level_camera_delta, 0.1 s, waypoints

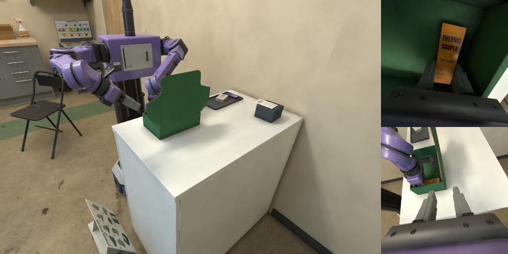R -205 326 685, 60 65 47, 61 0 -79, 36. L -154 526 872, 0 100 0, -78 0 -63, 36. Base. Camera 1442, 2 52 85, 100 -4 0

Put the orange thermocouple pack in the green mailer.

R500501501500501500500 L502442502500498500509 B500500500
